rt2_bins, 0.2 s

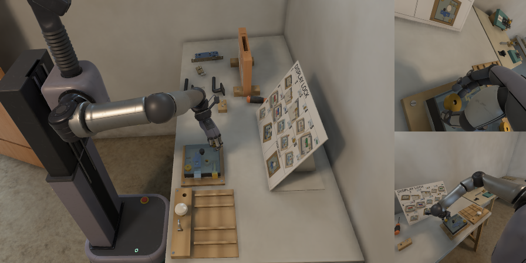R 494 -6 862, 0 0 -100, 48 -88 0, 30, tips 12 18 104, 20 61 105, 5 61 105, -8 34 55. Base. Camera 525 -853 1778, -8 71 -70, 100 2 -9

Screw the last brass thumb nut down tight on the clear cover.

0 128 129 128 128 129 207 159 128 128 128 128 128 128 128 128 128 128 128 128 128 128 128
